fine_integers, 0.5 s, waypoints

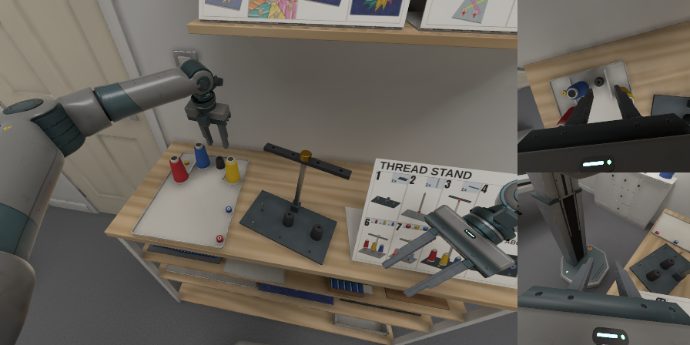R 332 -270 146, -35 69 -64, 89 45 0, 49. L 746 220 144, 20 -4 -98, -18 -98 0, 51. Base. Head 6 45. Camera 136 7 626, 70 7 -71, 10 -99 0
33166,-26968,14593,-12200,-19860,-5720,4876,74638,22017,14405,30924,-2747,3103,5105,0,0,0,1042,7857

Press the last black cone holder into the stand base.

33169,-26959,14599,-12198,-19857,-5719,4876,76723,23360,8003,31015,-2287,3215,5105,-11,-1,-1,1038,7850
